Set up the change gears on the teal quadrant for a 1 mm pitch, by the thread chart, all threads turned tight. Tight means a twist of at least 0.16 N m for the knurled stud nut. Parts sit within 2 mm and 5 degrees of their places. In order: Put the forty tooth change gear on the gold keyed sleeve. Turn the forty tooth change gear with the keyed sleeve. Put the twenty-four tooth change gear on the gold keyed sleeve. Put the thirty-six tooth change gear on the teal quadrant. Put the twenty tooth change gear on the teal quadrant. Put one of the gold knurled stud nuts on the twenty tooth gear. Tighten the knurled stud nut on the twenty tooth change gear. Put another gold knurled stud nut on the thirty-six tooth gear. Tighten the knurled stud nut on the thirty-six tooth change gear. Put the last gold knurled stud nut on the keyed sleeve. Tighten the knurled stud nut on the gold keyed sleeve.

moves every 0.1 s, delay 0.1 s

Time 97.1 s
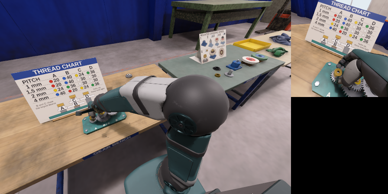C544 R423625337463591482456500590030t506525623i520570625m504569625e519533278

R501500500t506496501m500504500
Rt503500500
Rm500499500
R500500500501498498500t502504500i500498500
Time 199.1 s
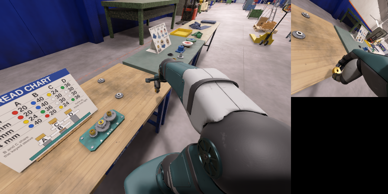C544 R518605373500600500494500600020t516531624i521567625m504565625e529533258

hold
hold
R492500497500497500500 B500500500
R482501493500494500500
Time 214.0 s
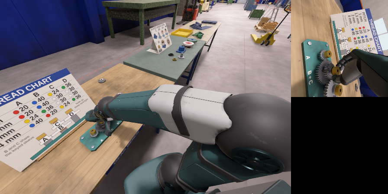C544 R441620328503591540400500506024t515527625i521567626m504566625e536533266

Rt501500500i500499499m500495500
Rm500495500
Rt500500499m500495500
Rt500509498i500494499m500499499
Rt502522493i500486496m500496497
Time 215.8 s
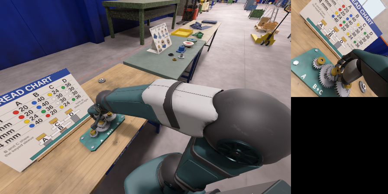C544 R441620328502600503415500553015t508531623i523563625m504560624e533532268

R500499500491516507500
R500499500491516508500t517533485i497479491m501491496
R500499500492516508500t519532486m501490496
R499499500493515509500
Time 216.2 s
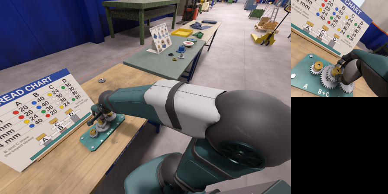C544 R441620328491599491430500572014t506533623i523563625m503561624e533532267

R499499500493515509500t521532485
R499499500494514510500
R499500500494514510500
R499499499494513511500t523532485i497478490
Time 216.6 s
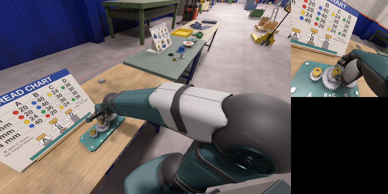C544 R441620328474595484449500586014t506533623i523563625m504562624e536533265

R498499499496510509500
Rt512530487i497480491
hold
hold
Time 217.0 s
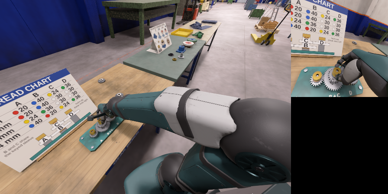C544 R441620328464592483458500591014t505534622i524563625m503562624e537533264

R497499500
Rt508516496i498490497m501494499
Rt500501500i500501500m500500501
R497498499t500498500i500502500m500502500
R497499499t501497500i501504500m500504500
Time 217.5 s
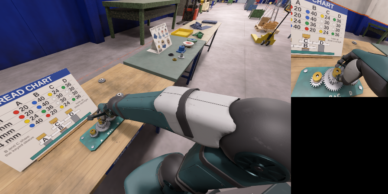C544 R441619328463592483459500591017t503532622i523564625m503563625e537533264

Rt505489501i500510500m500511500
Rt510487501i499509500m501513500
Rt511489501i498506500m501507500
Rt507496501
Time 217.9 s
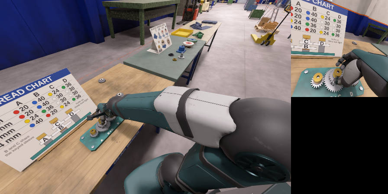C544 R440619328463591483459500591039t510520623i523574625m504575625e537533264

Rt503500501i499500500m500498501
R500500500501498498500t502505500i499497500m500496500
R500500500502495495500t501509500i499496500m500499500
R499500500504491493500t501503500i499498500m500498500
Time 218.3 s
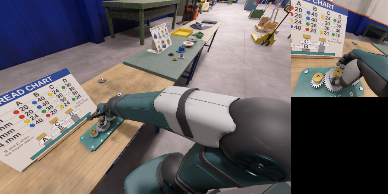C544 R440619328465592483457500590037t515520624i522573625m504573625e537533265

R498499500505488491500t501507499i500495499m500497500
R499499500506487490500t500498500i500500501m500498500
R499499500507486491500i500501500
R499500499507485491500
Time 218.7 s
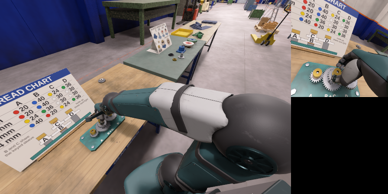C544 R440619328479597486443500582029t516526624i521569625m504571625e535533266

R498500499507485491500i500501500
R498500499507485492500
R499499499508485493500
R499500499508485494500
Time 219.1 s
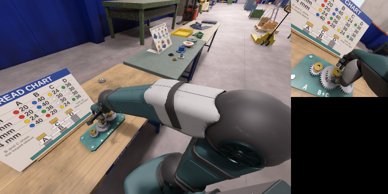C544 R440619328496600495424500565034t515522624i521572626m504571625e533532268

R499501499509485495500
R499501498509485495500
R500500498509485495500
R500500498509485495500
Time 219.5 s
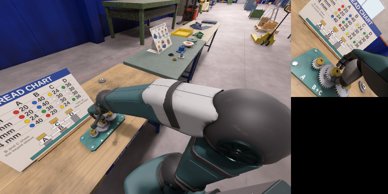C544 R441620328503600507412500548034t515522624i521572626m504571625e533532268

R500500498510485496500
R500500498510486497500
R501501498511486497500
R501501499511486498500
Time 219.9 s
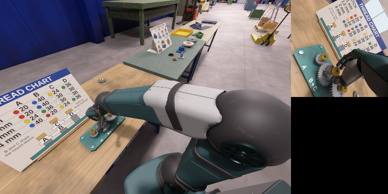C544 R441620328506597525403500525034t515522624i521572626m504571625e534532267

R500500499510488498500
R500500498508491499500
R500501499505494499500
R501501499503497500500
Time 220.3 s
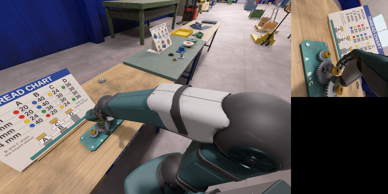C544 R441620328503592538400500509034t515522624i521572626m504571625e536533267

hold
hold
hold
Rt500504500i500494500m500495500
hold
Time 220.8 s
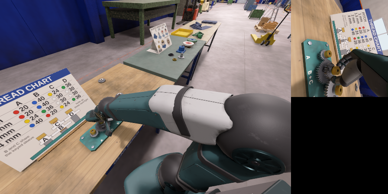C544 R441620328502591541400500507034t515522624i521572626m504571625e536533266

Rt500504500i500494500m500495500
Rt500503500i500499499m500495500
Rt500503500i500500499m500495500
Rt500503500m500495500
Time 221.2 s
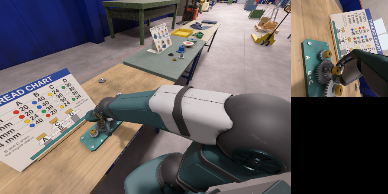C544 R441620328502591541400500507023t515527624i521567625m504564625e536533266

Rt500504500m499500500
Rt500506499i500496499m500498499
Rt501518494i499487497m500494497
Rt503529488i499479493m501489495
R499499500498502500500t503523491i499483495m501492496
R499499501493507500500i499484495m501493497
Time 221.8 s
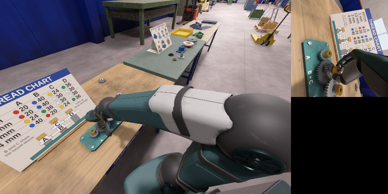C544 R441620328503592540400500507017t514531624i521566625m504561625e536533266

R499499501490511501500t504526490i499482494m500492497
R500499501489513502500t505529488i499481493
R500499501489514503500t506531486m500491496
R500499501489515503500t507531486
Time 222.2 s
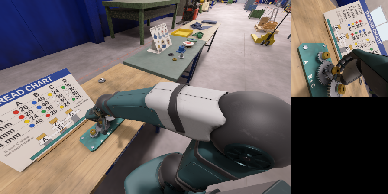C544 R441620328506596526403500524017t512530624i521565625m504560624e534532267

R500499501489515503500t509531487i500481493
R500499501490515504500
R501499501490516505500
R500499501490516505500t512531486
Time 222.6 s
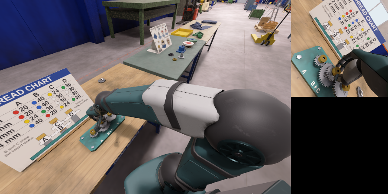C544 R441620328504599509410500545016t509531623i522564625m503561624e533532268

R500499501490516506500
R500499500491517507500t516531486
R500499500491516507500
R500499501491516507500t519530487m501489496
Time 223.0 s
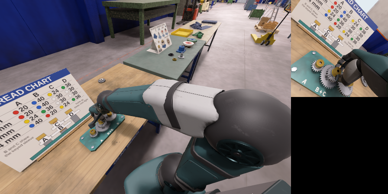C544 R440620328495600495424499565014t505533622i523563624m503562624e533532267

R500499501492516508500
R500499500493515509500t523530487i497483493
R500499499493515509500
R500499500493515509500t525530487
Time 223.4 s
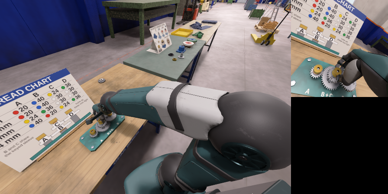C544 R440620328483598487438499578014t503533622i522562624m503562624e534533266

R500499499493514510500t515528489i499483493m501489496
R499499499494513510500
R499500499496510508500
hold
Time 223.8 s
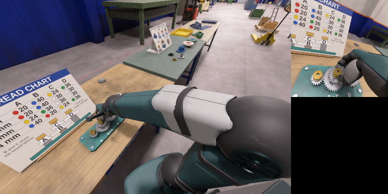C545 R440620328467593483454500589012t499535620i522562624m504563625e536533265

R499500499499502502500
hold
R498499499
Rt510513497i499492497m500493498
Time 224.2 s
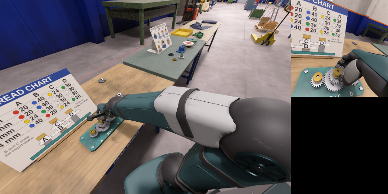C544 R440620328463591483458500591012t499536620i522562624m504563625e537533264

Rt499500500i499500500m500499500
R498499499t500498500i500502500m500502500
R499499499500500500500t501496500i500504500m500504500
Rt507487502i501511501m500510500
Rt514484504i500511501m500511500
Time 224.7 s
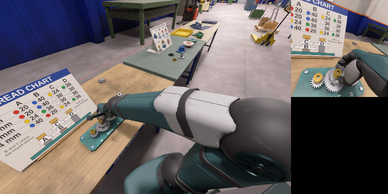C544 R440619328463591483458500591019t497532620i522566625m504567625e537533264

Rt515488504i499506501m500506500
Rt510496502
Rm500499500
R500500500501498498500t503505500i500498500
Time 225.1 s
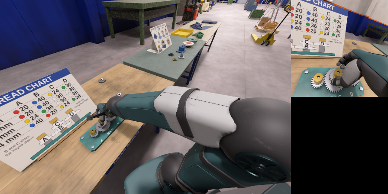C544 R440619328463591483458500591041t513518624i521574626m504575625e537533264

R499500500502495496500t502510499i500495499m501498499
R499500500503493493500t501503500i500496499
R499500500504490492500t501507499i500493499m500496500
R499500500506488491500t500497501i500501501m500498501
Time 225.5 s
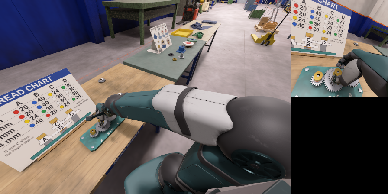C544 R440619328472594484451500587031t515525624i521569625m504573625e536533266

R499499500506487491500i500503501
R499500500506487491500i500504500
R499500500507486492500t500498500
R499500499507486493500
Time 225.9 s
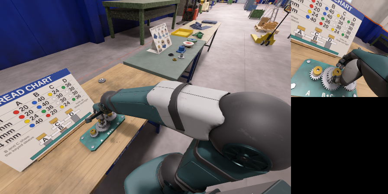C544 R440619328487599489434500575033t515523625i521571625m504572626e534532267

R499500499507486494500
R500500499507486494500
R500501499507486494500
R500501499508486495500
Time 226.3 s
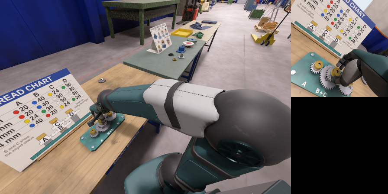C544 R441620328499600499420500560034t515522625i521572625m504572626e533532268

R500500499508486495500
R500500499508487496500
R500501499507489496500
R500501499505491497500
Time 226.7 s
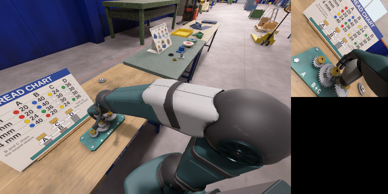C544 R441620329505599512409500542034t515522625i521572625m504572626e533532268

R500500499504494499500
R500500499502497500500
hold
hold
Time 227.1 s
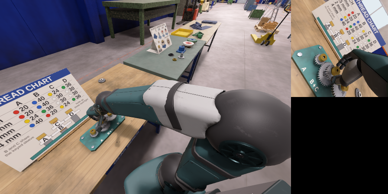C544 R441620329506598517406500535034t515522625i521572625m504572626e533532268

Rt500506500i500496500m500494500
hold
Rt500506500i500496500m500494500
Rt500505500i500496500m500494500
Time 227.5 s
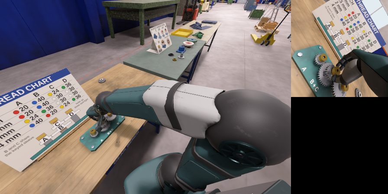C544 R441620328506598517406500535024t515527625i521568625m504566626e533532268

Rt500505500i500496500m500494500
Rt500499500i500501500m500494500
Rt501507498i500496499m500498499
Rt502520493i499488496m500494496
Rt503526491i499483495m500492496
hold
